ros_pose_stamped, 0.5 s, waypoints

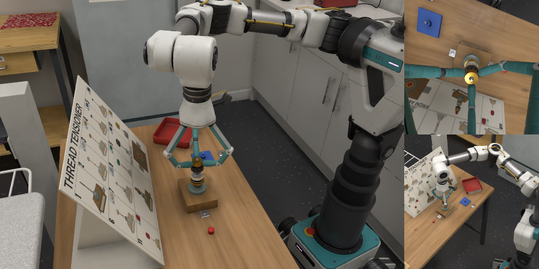R 603 -33 97, 0 0 -100, 35 94 0, 27, tips 0 -20 167, 18 10 168, -17 10 167. Camera 867 518 640, -36 -73 -58, -90 44 1
pose: {position: {x: 0.6030, y: -0.0332, z: 0.0971}, orientation: {x: -0.179, y: -0.984, z: -0.001, w: 0.001}}
gripper: {position: 0.0274}
thumb: {thumb_x: 0.0000, thumb_y: -0.0198, thumb_z: 0.1675}
index: {index_x: 0.0177, index_y: 0.0100, index_z: 0.1675}
middle: {middle_x: -0.0174, middle_y: 0.0102, middle_z: 0.1674}

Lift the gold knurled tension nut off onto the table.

pose: {position: {x: 0.6021, y: -0.0332, z: 0.0965}, orientation: {x: -0.132, y: -0.991, z: -0.002, w: 0.001}}
gripper: {position: 0.0051}
thumb: {thumb_x: 0.0000, thumb_y: -0.0100, thumb_z: 0.1628}
index: {index_x: 0.0067, index_y: 0.0038, index_z: 0.1618}
middle: {middle_x: -0.0061, middle_y: 0.0037, middle_z: 0.1618}
